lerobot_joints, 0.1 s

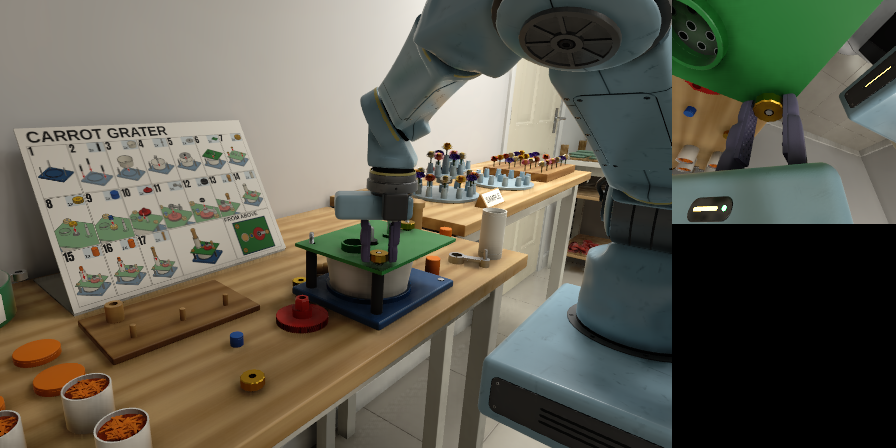R joints -91 60 -90 136 44 82 162, 348 180 108, 0 0 -100, -72 -69 0, 26. Torso joints 507. Camera -3 691 328, 64 -72 -28, -75 -67 2
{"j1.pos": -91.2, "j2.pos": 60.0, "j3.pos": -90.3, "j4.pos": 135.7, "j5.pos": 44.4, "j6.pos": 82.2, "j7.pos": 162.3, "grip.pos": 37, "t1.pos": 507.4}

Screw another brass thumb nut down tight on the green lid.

{"j1.pos": -91.4, "j2.pos": 60.2, "j3.pos": -90.7, "j4.pos": 135.7, "j5.pos": 44.5, "j6.pos": 82.1, "j7.pos": 161.8, "grip.pos": 51, "t1.pos": 508.2}
